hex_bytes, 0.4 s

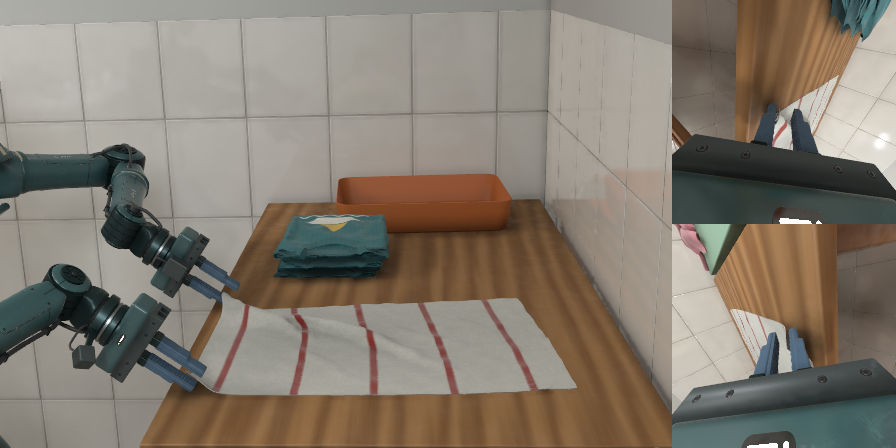R -215 536 1163, 81 59 -6, -58 81 4, 16. L -203 534 1495, 82 57 -6, 57 -82 -4, 22. Base. Camera 564, -1 27 96, 100 3 0

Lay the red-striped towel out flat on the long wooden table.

8028457977708077F1DAB8557C97A987B7EE7EDCD3800800800
